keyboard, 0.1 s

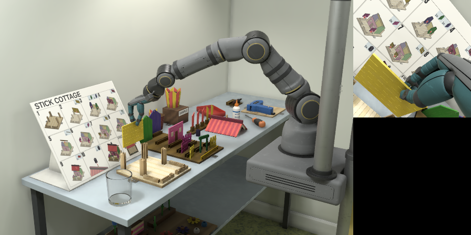R -146 497 1510, -8 100 -1, -84 -6 53, 0, tips 13 32 104, 18 44 106, 4 44 106. Base. Camera 653, 0 30 95, 100 0 0

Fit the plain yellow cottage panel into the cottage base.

> d1 f7 i1
